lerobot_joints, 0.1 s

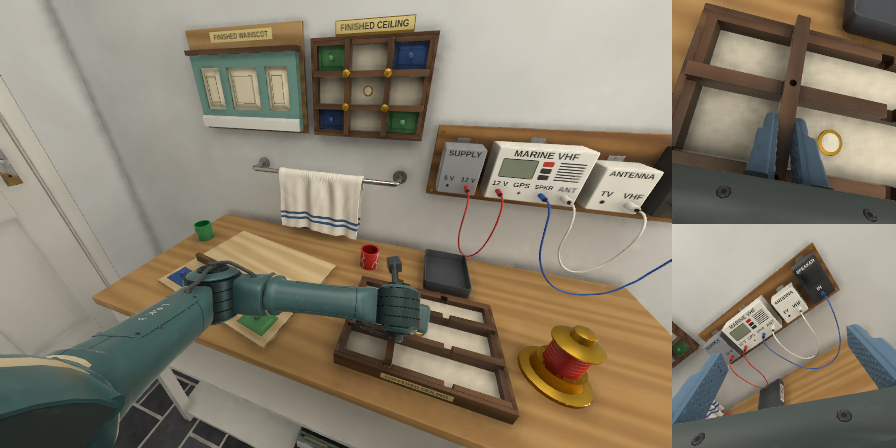R joints -17 53 76 138 -101 68 35, 345 -437 408, 100 4 -7, 1 -92 -40, 110. L joints 64 22 -81 107 -152 90 82, 505 36 57, 63 1 -78, 2 -100 0, 13. Torso joints 297. Base. Head 21 30. Camera 114 32 500, 81 31 -50, 35 -94 0
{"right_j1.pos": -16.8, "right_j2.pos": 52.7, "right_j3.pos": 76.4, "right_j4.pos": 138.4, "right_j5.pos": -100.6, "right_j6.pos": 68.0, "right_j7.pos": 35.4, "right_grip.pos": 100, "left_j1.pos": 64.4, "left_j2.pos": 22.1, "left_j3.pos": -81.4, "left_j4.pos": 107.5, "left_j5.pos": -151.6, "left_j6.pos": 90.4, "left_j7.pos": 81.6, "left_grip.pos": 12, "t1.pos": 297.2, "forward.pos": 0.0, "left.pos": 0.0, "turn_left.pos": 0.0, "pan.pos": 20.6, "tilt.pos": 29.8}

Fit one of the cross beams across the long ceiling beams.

{"right_j1.pos": -16.8, "right_j2.pos": 52.7, "right_j3.pos": 76.4, "right_j4.pos": 138.4, "right_j5.pos": -100.5, "right_j6.pos": 68.0, "right_j7.pos": 35.4, "right_grip.pos": 100, "left_j1.pos": 64.0, "left_j2.pos": 22.3, "left_j3.pos": -81.7, "left_j4.pos": 107.6, "left_j5.pos": -152.7, "left_j6.pos": 89.7, "left_j7.pos": 82.1, "left_grip.pos": 0, "t1.pos": 297.1, "forward.pos": 0.1, "left.pos": 0.0, "turn_left.pos": 0.0, "pan.pos": 20.5, "tilt.pos": 29.8}
